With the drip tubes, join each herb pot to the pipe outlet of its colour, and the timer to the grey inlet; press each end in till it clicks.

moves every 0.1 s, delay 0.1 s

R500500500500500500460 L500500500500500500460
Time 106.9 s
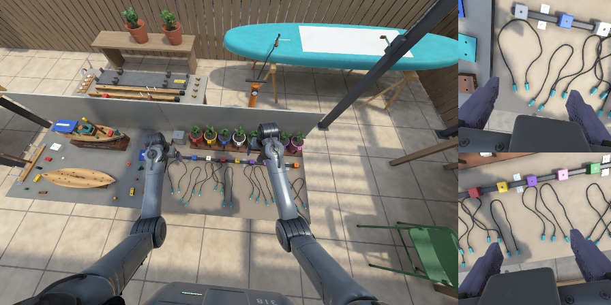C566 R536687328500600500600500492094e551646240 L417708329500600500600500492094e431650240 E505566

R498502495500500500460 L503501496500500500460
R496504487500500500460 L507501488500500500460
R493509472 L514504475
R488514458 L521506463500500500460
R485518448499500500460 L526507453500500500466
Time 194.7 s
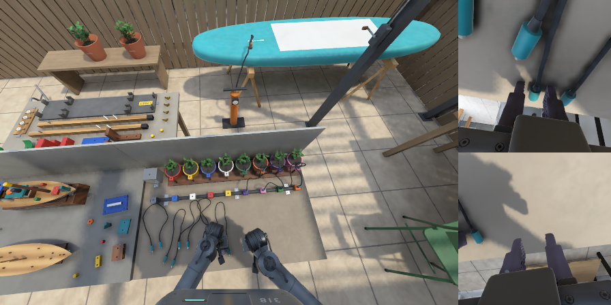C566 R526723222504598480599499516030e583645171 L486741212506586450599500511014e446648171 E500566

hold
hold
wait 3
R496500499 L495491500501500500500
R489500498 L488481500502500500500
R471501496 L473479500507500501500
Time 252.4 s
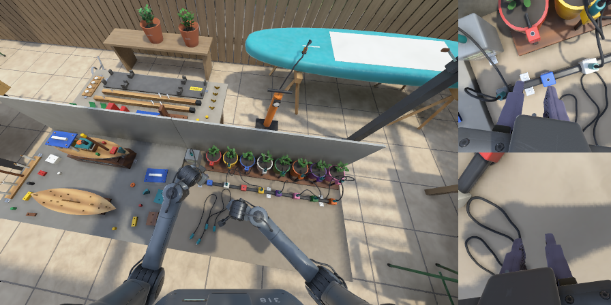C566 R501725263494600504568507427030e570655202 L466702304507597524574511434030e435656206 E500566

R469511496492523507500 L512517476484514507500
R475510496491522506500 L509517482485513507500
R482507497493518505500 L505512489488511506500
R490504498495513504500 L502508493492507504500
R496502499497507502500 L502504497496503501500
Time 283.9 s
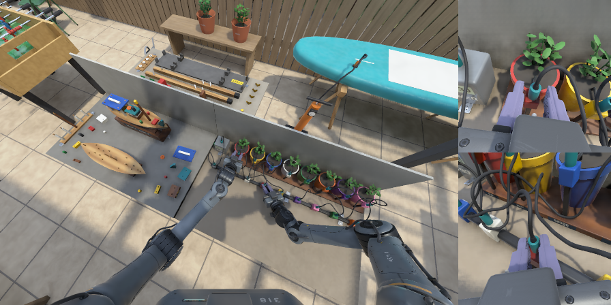C566 R551729299476550583596500528030e609633237 L513711342533550580592500462030e445652229 E500566

hold
R500499499 L500499500
R502492494499500500500 L497492494
R504484486497500499500e516486501 L494483485498500501500
R508476474491500497500e529473500 L490475475491500504500
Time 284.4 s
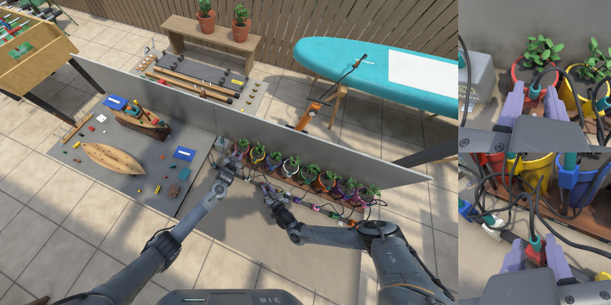C566 R551725296476552582596500528030e613630237 L511707339533551579592500462030e442653225 E500566

R511469466486500496500e538463496 L487469468485500506500
R512466462483500495500e538458492 L486466464483500507500
R511467461482500495500e535458488 L485467462483500507500
R510470462482500495500e530459486 L484470463483500507500
R510474465482500495500e525462486 L485475466482500508500
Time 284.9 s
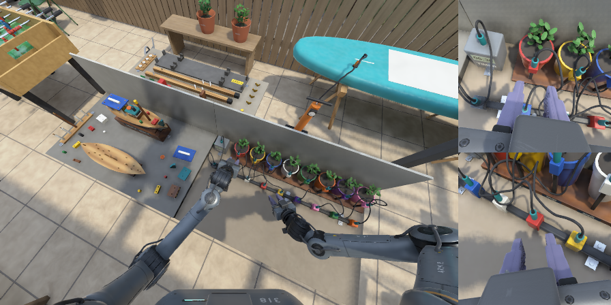C566 R557708275482576562596500528030e632608232 L503690319525576560592500462030e434655216 E500566

R507482474484500495500 L490481476484500507500
R505489484486500496500 L494489485487499505500
R503495492 L496495493492499503500
R502499498497500499500 L499499498
L500501499499500501500
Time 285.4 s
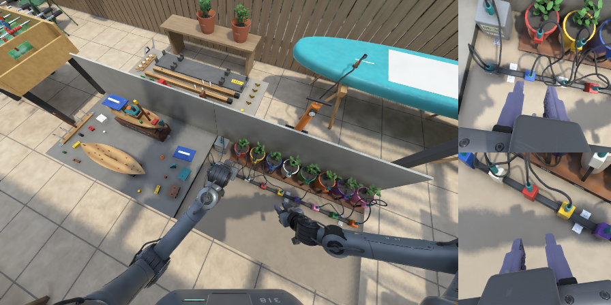C566 R560702267487588546596500528030e637598229 L500684311518588544593500462030e435655218 E500566

hold
hold
hold
hold
hold
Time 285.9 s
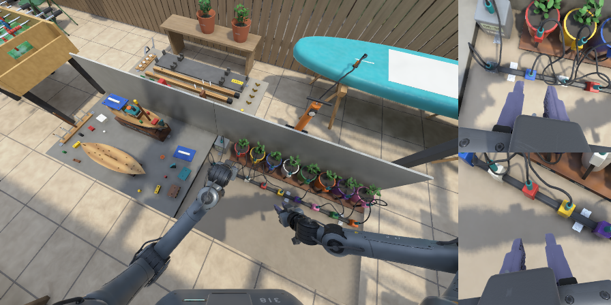C566 R560702267487588546596500528030e637598230 L500684311518588544593500462030e435655219 E500566

hold
hold
hold
hold
hold
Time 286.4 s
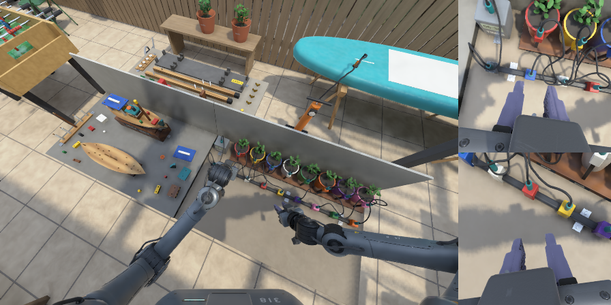C566 R560702267487588546596500528030e637598230 L500684311518588544593500462030e435655219 E500566

done
